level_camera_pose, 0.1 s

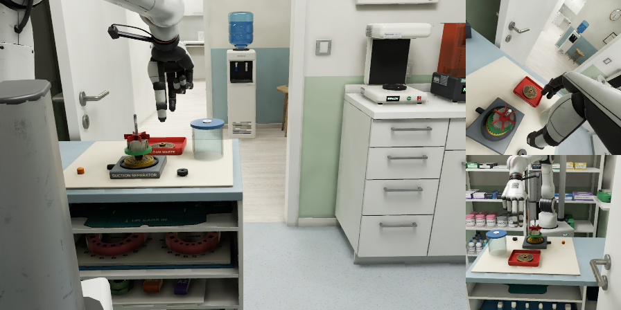R -187 228 1066, -1 100 -1, -4 1 100, 108, tips 21 2 176, 33 131 178, 9 131 178, -14 58 92, -31 56 84. Base. Camera 397, 0 32 95, 100 1 0
R453557517499600499496501600108t500500500i500500500m500500500r500500500l500500500 B500500500

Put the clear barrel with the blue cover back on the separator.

R464557523499600500496500600108r500500501l501500500
